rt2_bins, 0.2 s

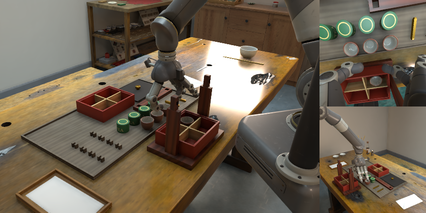R 461 253 87, -1 -4 -100, 45 -89 3, 44, tips 0 -35 158, 30 118 163, 0 33 161, -30 125 157. Base. Camera -400 562 567, 84 -27 -47, -29 -96 4

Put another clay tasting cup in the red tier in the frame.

0 143 139 128 129 126 83 180 128 128 128 128 129 127 128 128 128 128 128 128 128 128 128
